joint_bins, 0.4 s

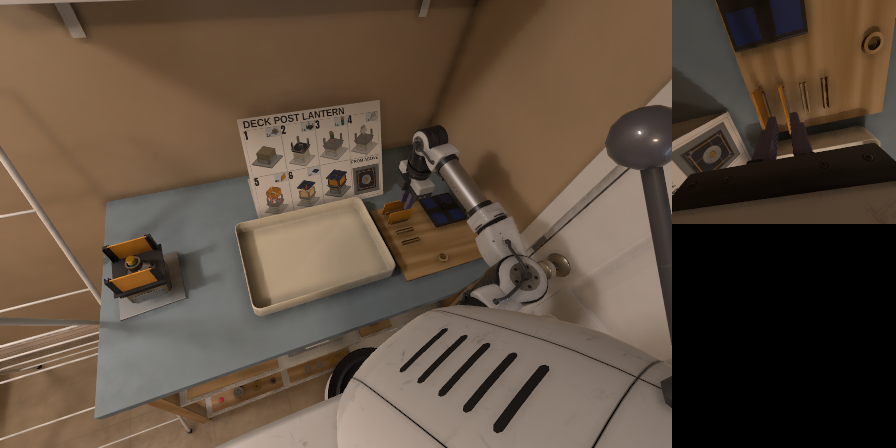R joints 81 102 -83 85 -78 98 -84, 683 -343 101, -1 0 -100, -100 0 1, 18. Torso joints 564. Base. Camera 206 117 789, 54 -27 -80, -34 -93 9

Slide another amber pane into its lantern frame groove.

128 126 126 129 126 126 128 41 128 128 128 128
